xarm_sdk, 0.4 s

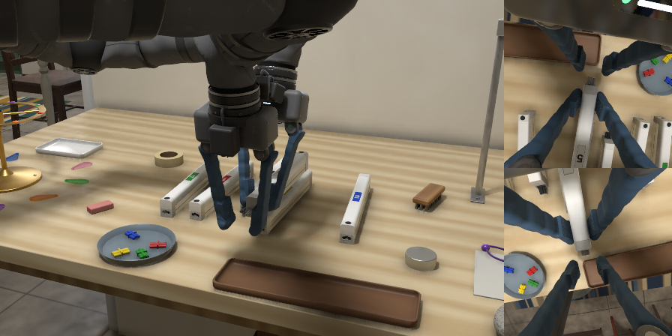R 490 105 71, 7 7 -99, 72 -70 0, 30. L 535 151 75, -21 -22 -95, -72 69 0, 20. Camera 261 -555 410, 32 88 -35, 94 -35 0
right.set_servo_cartesian([490.0, 104.6, 71.0, -180.0, -5.8, 45.8])
right.set_gripper_position(204)
left.set_servo_cartesian([535.4, 151.2, 74.9, -179.9, -17.9, -134.0])
left.set_gripper_position(137)

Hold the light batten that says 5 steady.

right.set_servo_cartesian([501.5, 116.3, 70.7, -180.0, -5.8, 46.2])
left.set_servo_cartesian([535.7, 150.7, 74.8, -179.9, -17.8, -134.0])
left.set_gripper_position(1)
